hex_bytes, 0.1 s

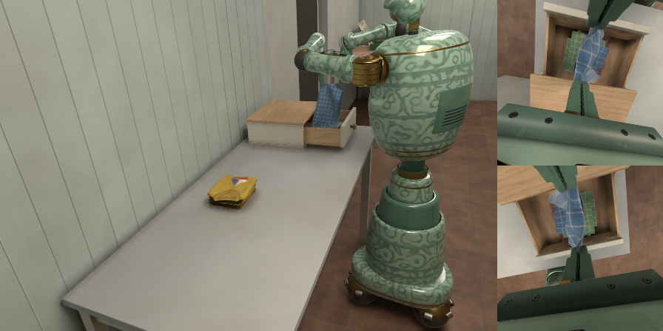R 424 493 1868, -13 99 5, 43 1 90, 3. L 335 487 1916, 12 99 -6, -46 0 -89, 2. Base. Camera 1558, -4 43 90, 100 9 0

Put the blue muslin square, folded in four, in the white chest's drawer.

7F98358237F880F801FFF7FA7D1823800800800FFF800800800
